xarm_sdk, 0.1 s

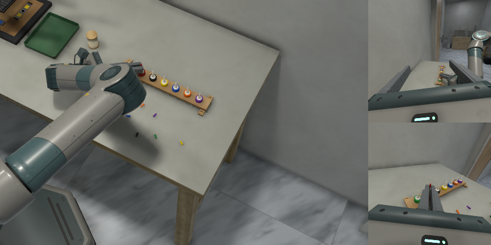R 623 130 57, 95 -9 -31, -9 -100 1, 6. L 479 386 303, 75 -65 -14, -64 -76 13, 128. Camera 276 -714 1324, 26 41 -87, 88 -48 4
right.set_servo_cartesian([623.5, 129.5, 57.3, 178.8, -71.9, -3.9])
right.set_gripper_position(38)
left.set_servo_cartesian([478.6, 386.1, 302.5, 138.0, -79.2, 1.6])
left.set_gripper_position(850)

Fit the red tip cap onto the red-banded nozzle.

right.set_servo_cartesian([623.1, 129.8, 51.2, 178.8, -71.8, -3.9])
right.set_gripper_position(34)
left.set_servo_cartesian([478.7, 385.9, 302.6, 138.2, -79.2, 1.4])
